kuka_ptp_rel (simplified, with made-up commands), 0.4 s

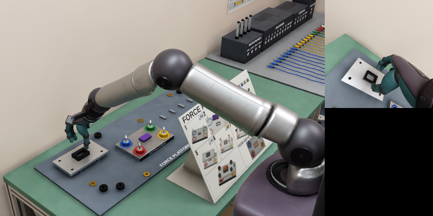R joints -19 67 -22 62 28 17 -5, 766 96 94, 0 0 -100, 100 -4 0, 52, tips 15 13 124, 24 80 125, 6 80 125, -10 40 66, -21 39 60. Torso joints 774. Base. Camera -164 821 951, 52 -67 -53, -78 -62 1

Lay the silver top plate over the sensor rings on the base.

PTP_REL {A1 0.45, A2 1.85, A3 0.68, A4 -0.68, A5 0.15, A6 -1.31, A7 -0.16}
GRIP(52.2)
